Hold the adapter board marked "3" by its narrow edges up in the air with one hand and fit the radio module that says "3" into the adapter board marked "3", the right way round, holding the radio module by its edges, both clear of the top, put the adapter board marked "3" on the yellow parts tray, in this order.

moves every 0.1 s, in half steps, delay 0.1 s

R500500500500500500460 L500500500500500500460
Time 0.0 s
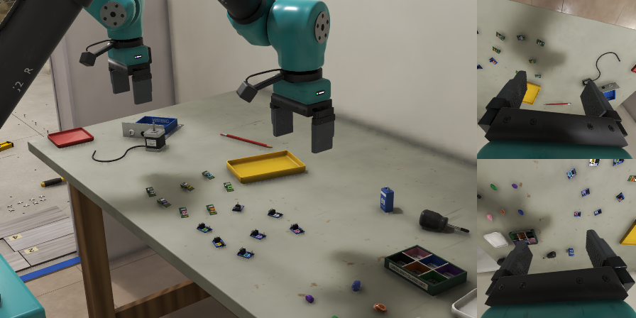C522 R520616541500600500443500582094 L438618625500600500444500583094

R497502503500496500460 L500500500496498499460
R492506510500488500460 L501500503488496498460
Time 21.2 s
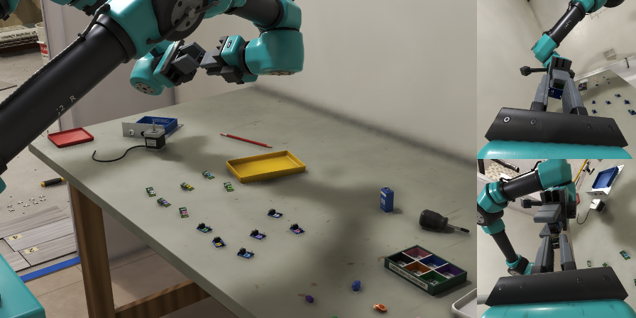C522 R477603630422522559551577539014 L473598634560460431458558430025

R493500508497502503500
R493500508
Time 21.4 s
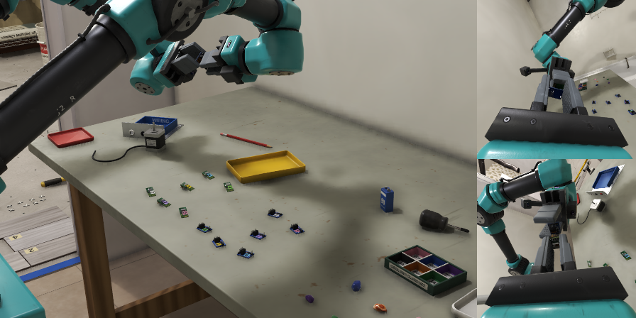C522 R476603631422521559550577539014 L473598634560460431458558430025

R494500506500502500500
R494500504
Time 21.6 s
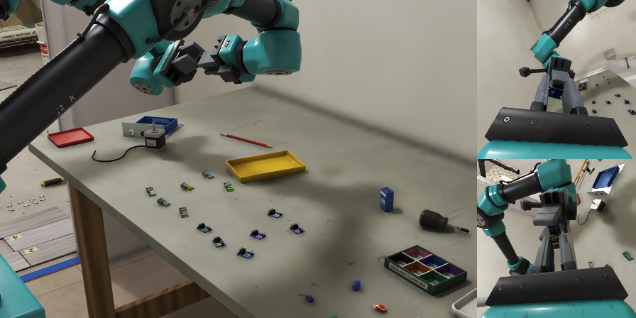C522 R475603632422521559550578538014 L473598634560460431458558430025

R494500504
R496500505
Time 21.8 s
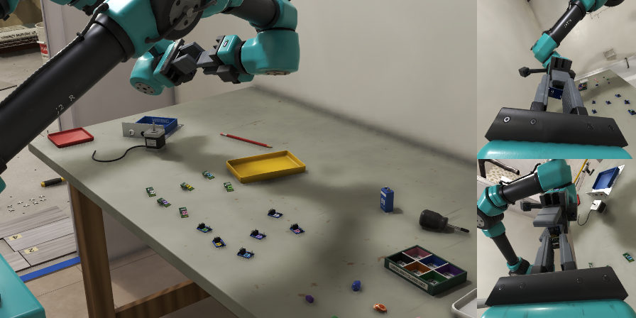C522 R475603632423521560550578538014 L473598634560460431458558430025

R494500506
hold
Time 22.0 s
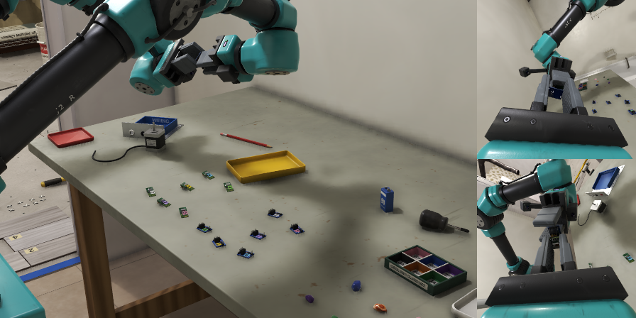C522 R475603632423521560550578538014 L473598634561460431459558430025

hold
hold
R493502508
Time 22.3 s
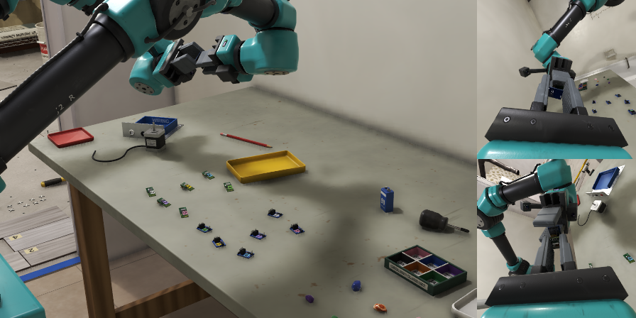C522 R474603632423521560551578538014 L473598634560460431459558430025

R490502511
R487502512
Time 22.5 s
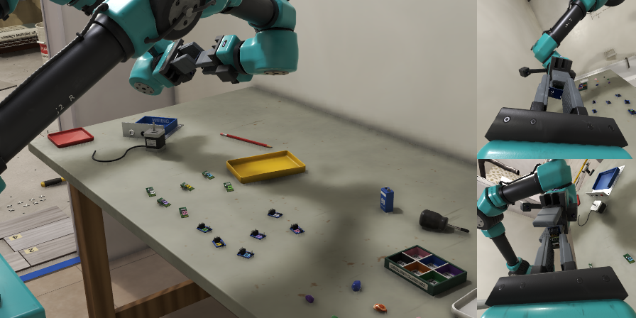C522 R474603633423521560550578538014 L472598635561460431459558430025

R487500512
R487502512
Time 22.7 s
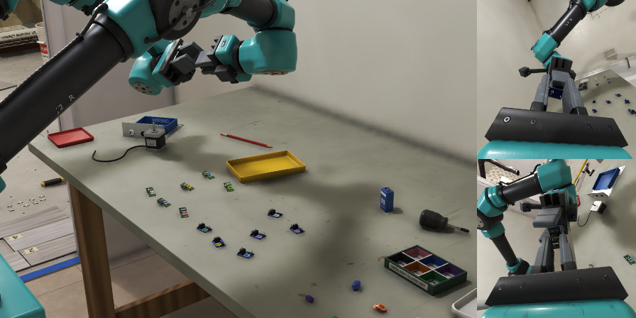C522 R474603633423521560551578538014 L472598635561460431459558430025

R487502512
R487502512
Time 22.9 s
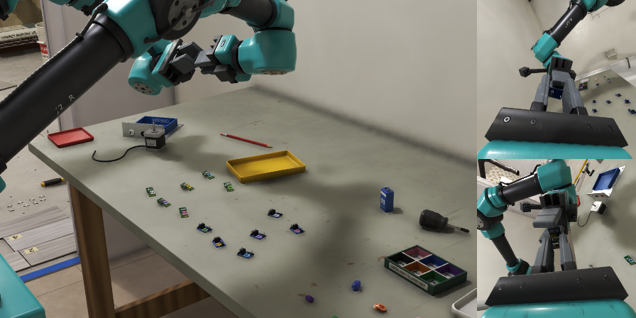C522 R473603634423521560551578538014 L472598635561460431459558430025

R485500512
hold
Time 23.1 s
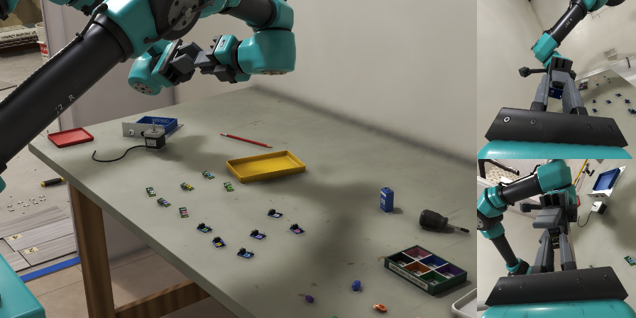C522 R473603634423521560551578538014 L472598635561460431459558430025

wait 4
R488502511
R487502512
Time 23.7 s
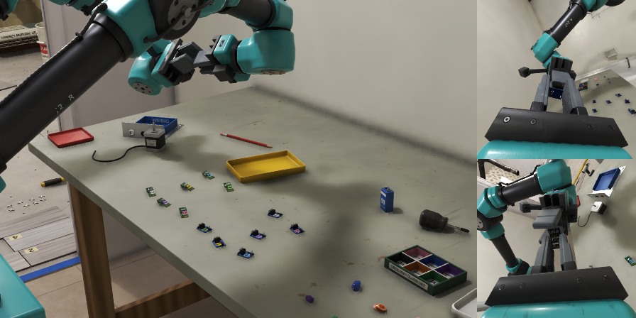C522 R473603634423521560551578538014 L472598635561460431459558430025

hold
hold
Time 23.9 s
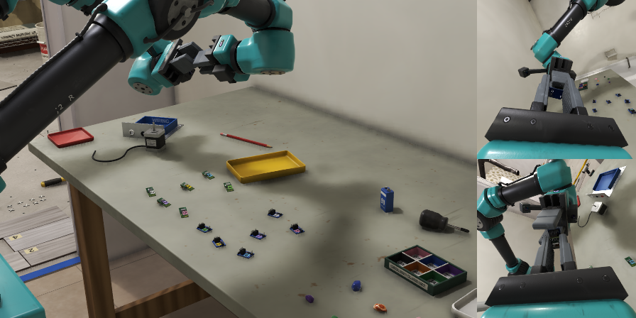C522 R472603635423521560551578538014 L472598635561460431459558430025

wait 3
R496500501
R502498494
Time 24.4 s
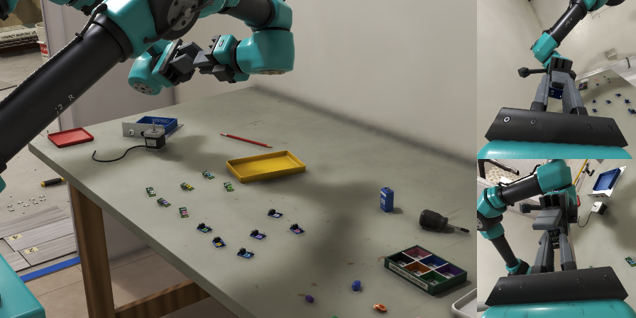C522 R473603635423521560551578538014 L472598635561460431459558430025

R507498492
R510500491
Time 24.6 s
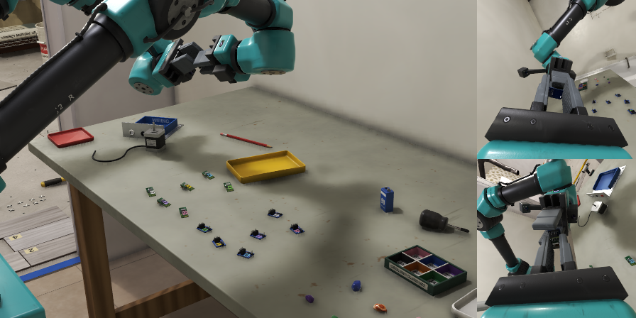C522 R473603634423521560551578538014 L472598635561460431459558430025

hold
hold
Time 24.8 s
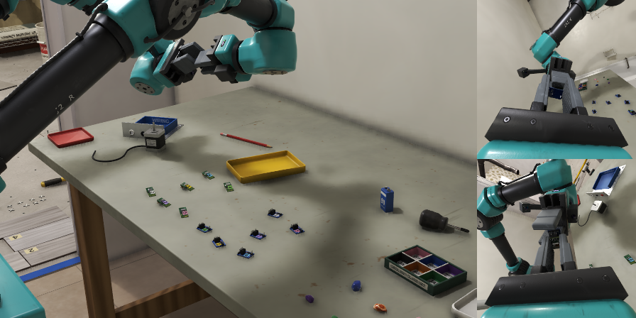C522 R474603633423521560550578538014 L473598634560460431458558430025

hold
L497500501500500500511
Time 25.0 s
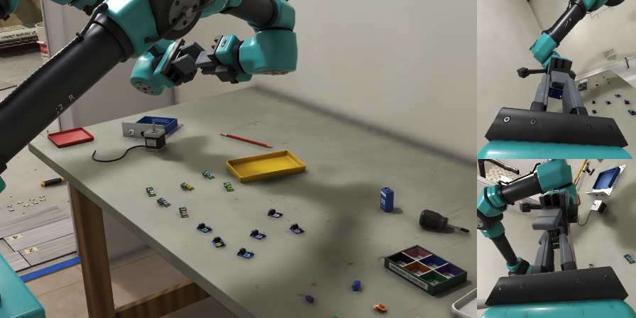C522 R474603633423521559550578538014 L473598634560461431458558430025

hold
hold
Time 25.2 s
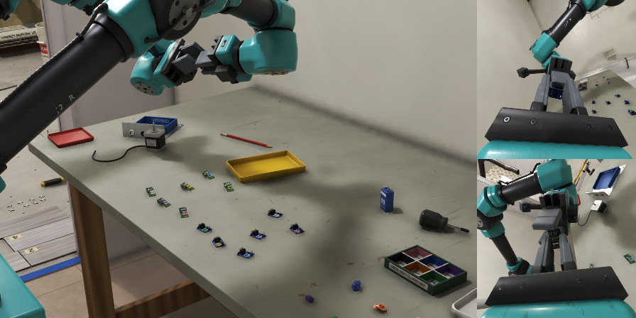C522 R474603633423521560550578538014 L473598634560461431458558430029

hold
hold
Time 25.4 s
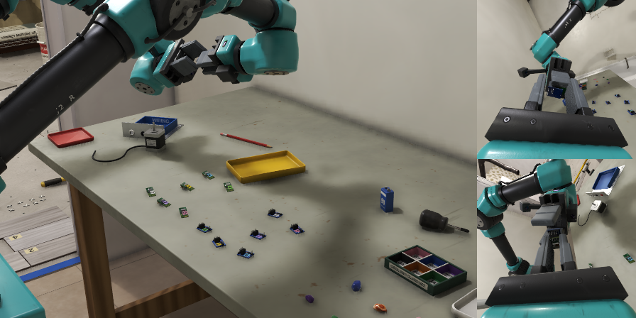C522 R474603633423521560550578538014 L473598634560461431458558430036

hold
R515502486497500497500 L499500502
R530506475494500494500 L497502503
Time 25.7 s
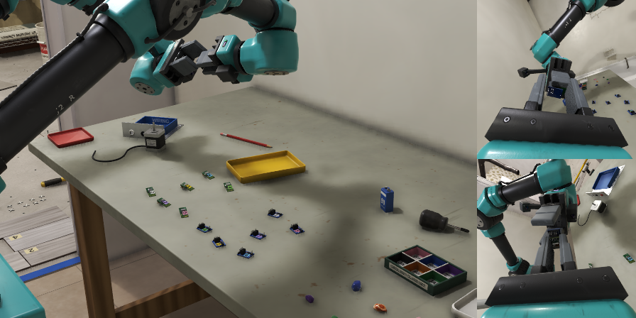C522 R474603632423522560551578538014 L473598634560461431458558430036

R532520482486500486500 L495504507
R524538498476500479500 L492506510
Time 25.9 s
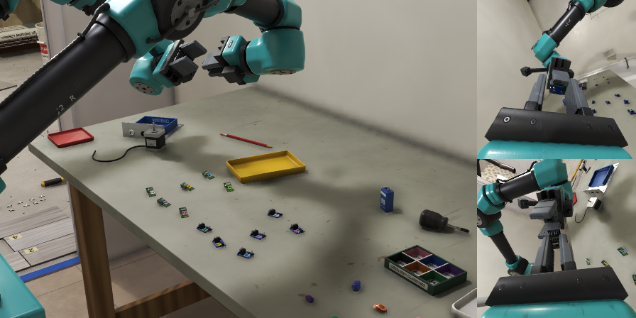C522 R478604629424526559553577535014 L472599634560461431458558430036

R521546507471500475500 L490508511
R521544507471502473500 L487508512
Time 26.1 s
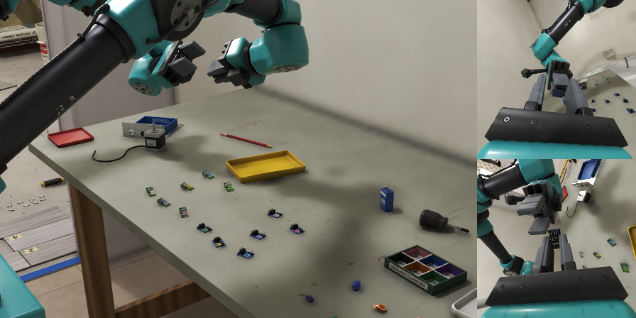C522 R481608630426538556560575528014 L471599636560461431458558430036

R521544507471502473500 L485510518
R523546508471502473500 L482510521500500500540
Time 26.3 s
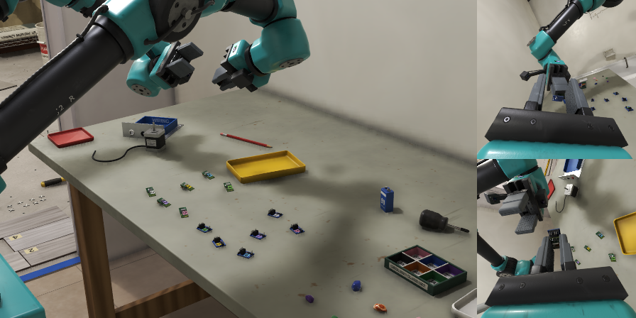C522 R483613630431551551567572520014 L470600637560461431458558430036

R523546508471500473500 L481508523498500499540
R521544507471500473500 L481504523500500500540
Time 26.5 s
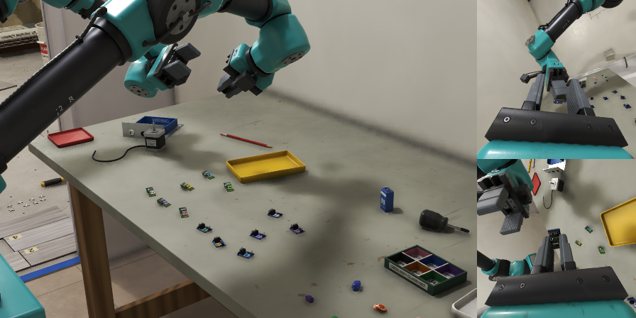C522 R486618631436562546574567512014 L468601639560460431458558430044

R521546505470502472500 L483504524500500500540
R521544505470502472500 L481500523500500500536
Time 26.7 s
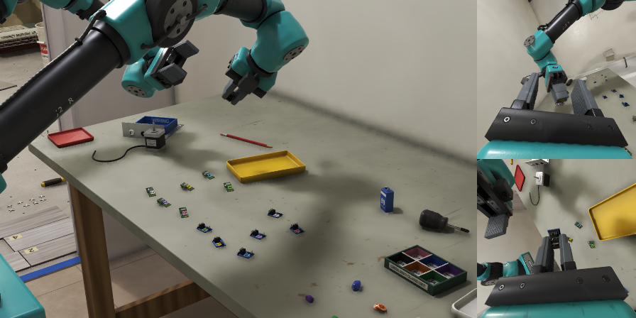C522 R488623632443573538580560505014 L466602642560460431458558430062

R523542506471500473500 L483498524
R523542506471500473500 L482496526
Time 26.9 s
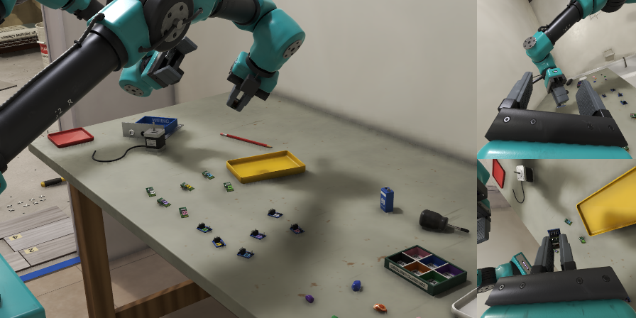C522 R491628632451582530586552498014 L464602645560460431458558430080

R521542505471502473500 L483496524
R521544505471502473500 L482494526
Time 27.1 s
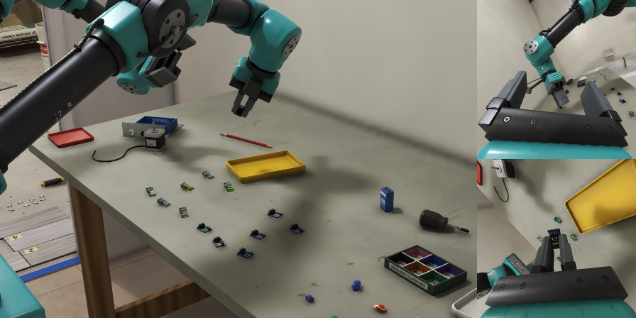C522 R493632633459589521590543493014 L462601647560460431458558430094

R521542505471500475500 L483494524
R523542506471500475500 L483494524
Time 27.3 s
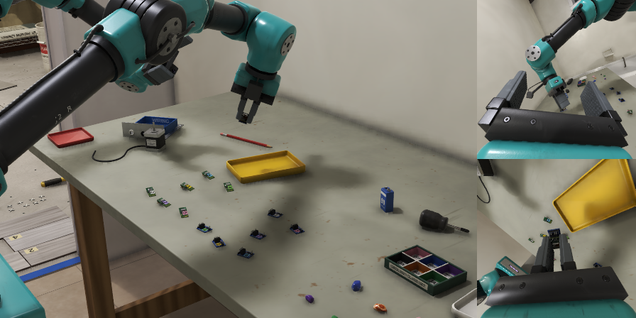C522 R496636633468594512594533489014 L460601650560460431458558430094

R523544506471502473500 L486494523
R522546504471502473500 L487496519
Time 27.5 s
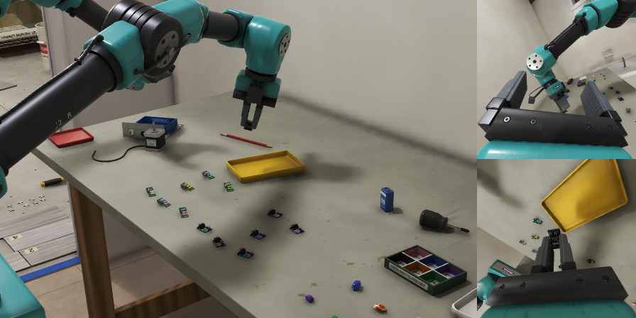C522 R498641634477597501596523486014 L459600653560460431458558430094

R522552504471500473500 L490496516
R521558505473500475500 L492496510
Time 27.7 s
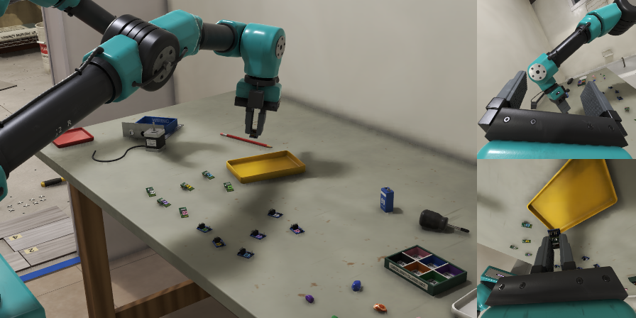C522 R501646634487599491598511483014 L457600655560460431458558430094

R512560502482500485500 L495498507
R504558501492500493500 L496500505
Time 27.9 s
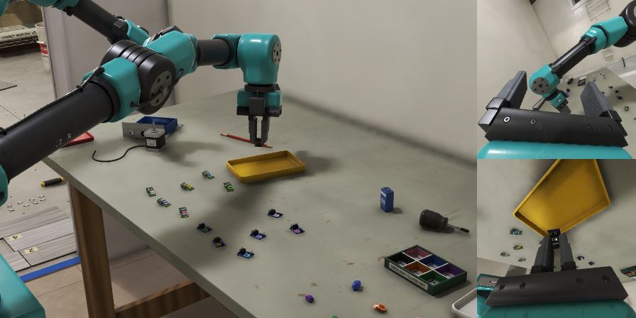C522 R503652635495598482598502483014 L456599656560460431458558430094

R503532499
L499500502
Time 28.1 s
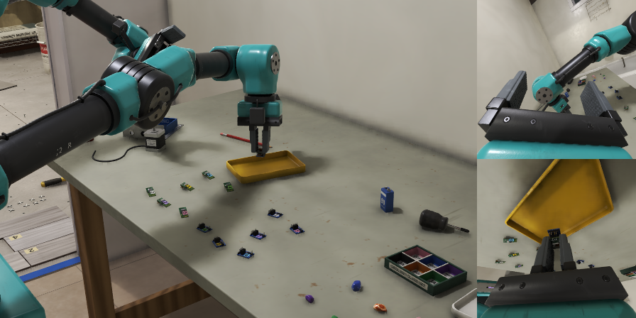C522 R503658634497598480598500483014 L456599656560460431458558430094

hold
hold
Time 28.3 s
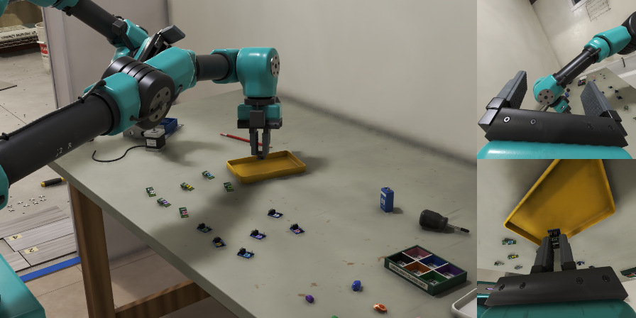C522 R503658634497598480598500483014 L456599656560460431458558430094

hold
R500516500
R500532500
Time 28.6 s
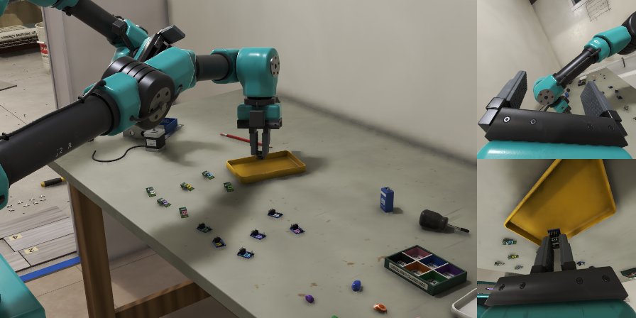C522 R503658634497598480598500483014 L456599656560460431458558430094

R500536500
R500528500
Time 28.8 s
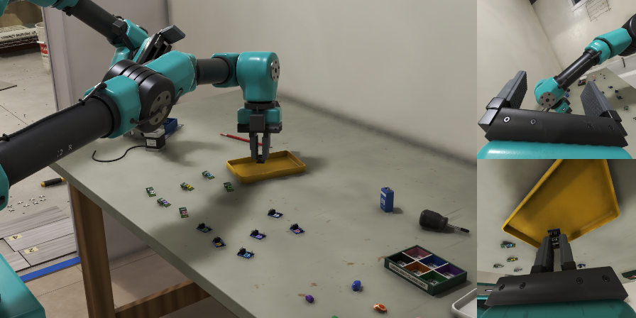C522 R503662634496598480598500483014 L456599656560460431458558430094

R500522500
R500514500
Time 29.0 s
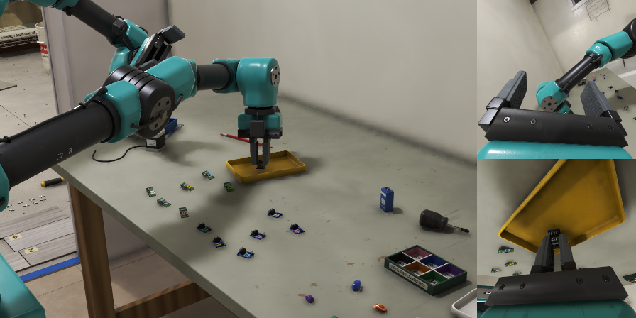C522 R503665634497598480598500483014 L456599656560460431458558430094

R500508500
R500504500
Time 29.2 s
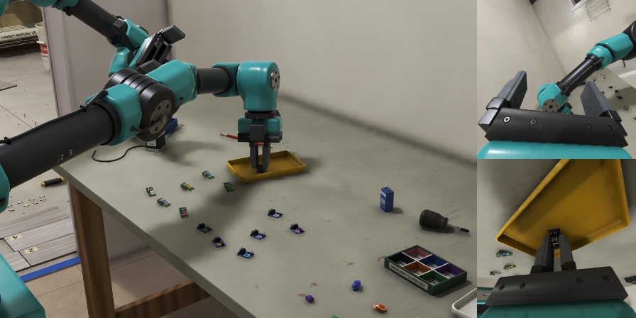C522 R503666634497598480598500483014 L456599656560460431458558430094

hold
hold
R500504500498500499511
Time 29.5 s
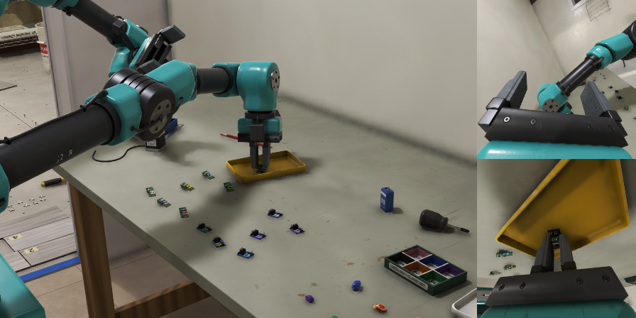C522 R503666634497598480598500483014 L456599656560460431458558430094

hold
R500504500500500500500
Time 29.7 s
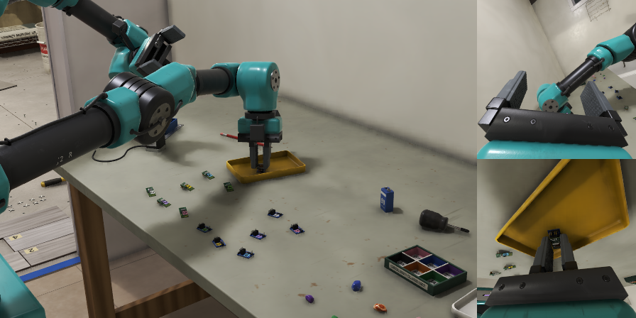C522 R503667635497598480598500483021 L456599656560460431458558430094

hold
hold
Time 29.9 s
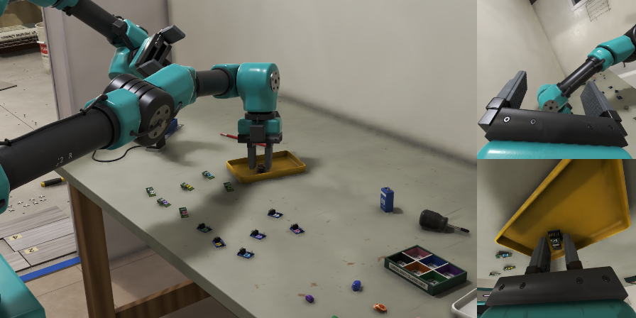C522 R503667635497598480598500483025 L456599656560460431458558430094

hold
R500480500
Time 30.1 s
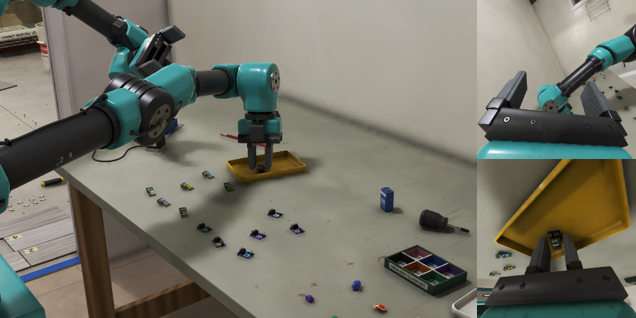C522 R503667635497598480598500483025 L456599656560460431458558430094

R500460500
R496440499
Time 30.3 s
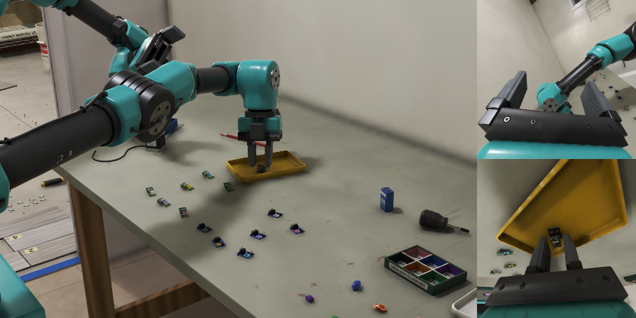C522 R503664635497598480598500483025 L456599656560460431458558430094

R492426499500500500540
R486412497500500500540
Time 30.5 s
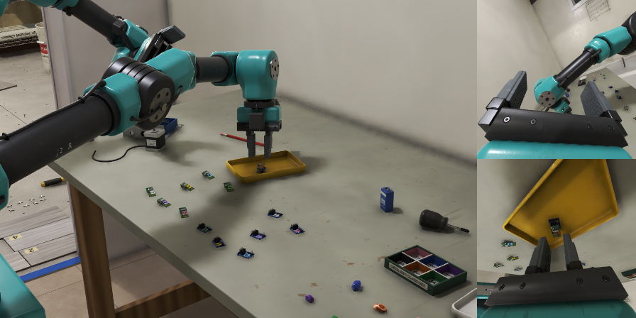C522 R503657634497598480598500483025 L456599656560460431458558430094

R480410497500500500540
R480424495500500500540
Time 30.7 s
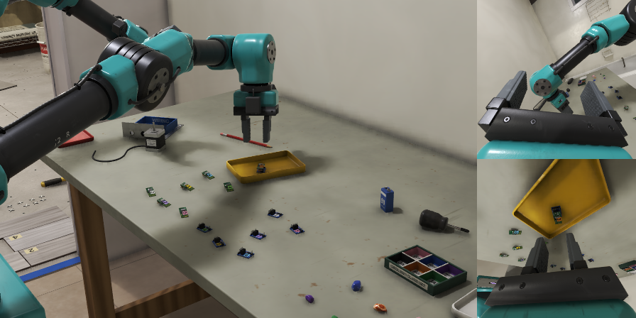C522 R501647634497598480598499483038 L456599656560460431458558430094

R484448497500500500540
R492474497500500500540
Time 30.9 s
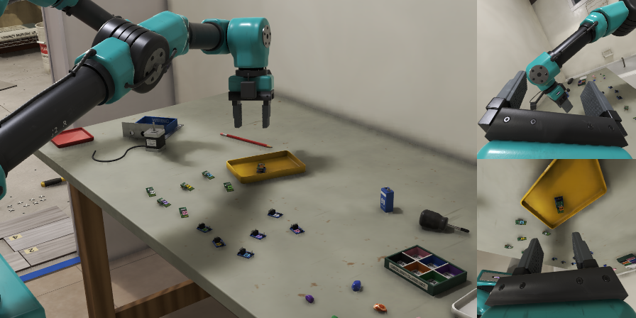C522 R499640634497598480599499483056 L456599656560460431458558430094

R498492499499500502533
hold
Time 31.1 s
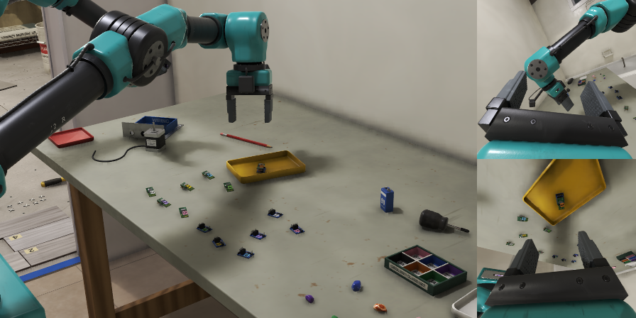C522 R498638634497598480599499483074 L456599656560460431458558430094

hold
hold
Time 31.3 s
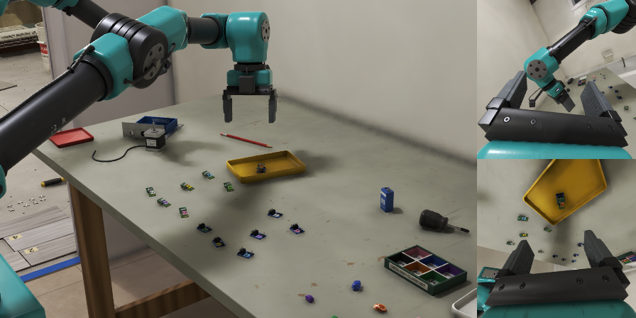C522 R498638633496598480598500483092 L456599656560460431458558430094

hold
hold
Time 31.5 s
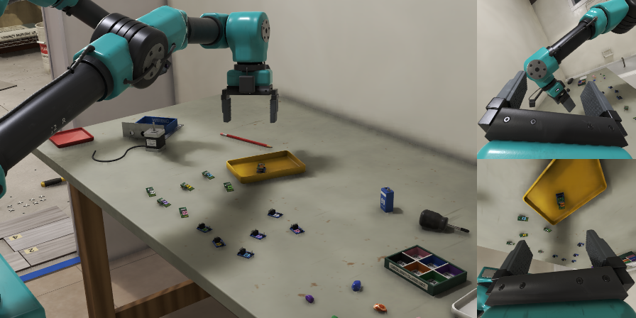C522 R498638634496598480598500483094 L456599656560460431458558430094

hold
hold
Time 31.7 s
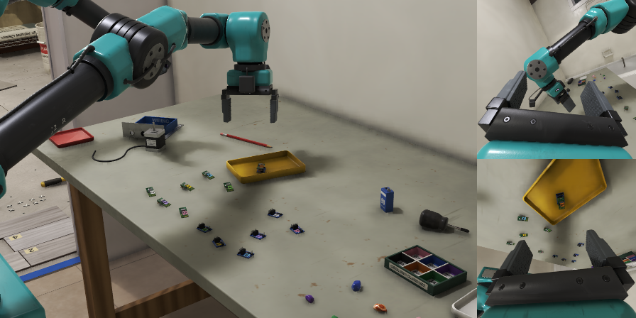C522 R498638634496598480598500483094 L456599656560460431458558430094

hold
hold
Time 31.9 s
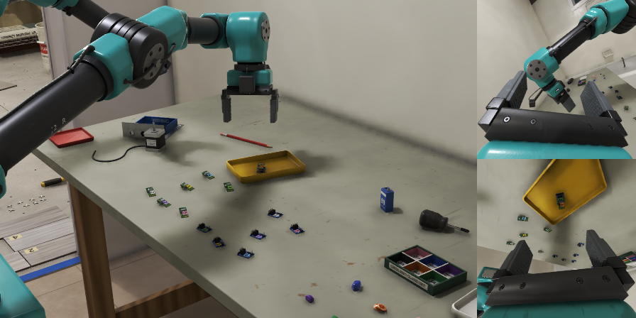C522 R498638634496598480598500483094 L456599656560460431458558430094

hold
hold
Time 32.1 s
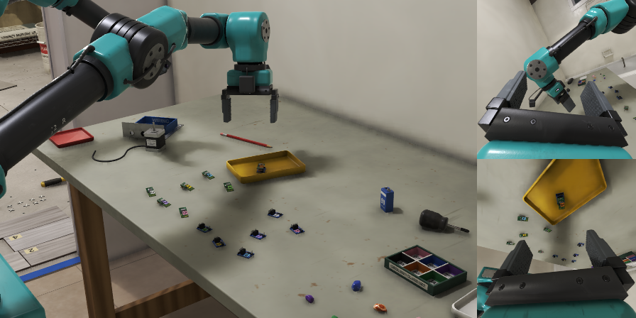C522 R498638634496598480598500483094 L456599656560460431458558430094

done
